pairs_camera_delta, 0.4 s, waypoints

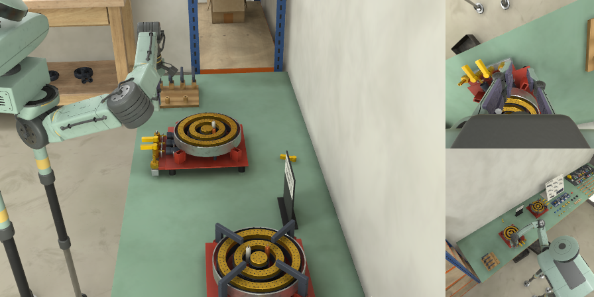R -225 -153 1786, 1 83 56, 31 -53 79, 28. Base. Camera 1005, -1 -83 -56

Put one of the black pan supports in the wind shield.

position x=-9 y=-67 z=+102 rotation rx=+1.0 ry=+20.2 rz=+14.4 | base forward=+0 left=+0 turn_left=+0.0
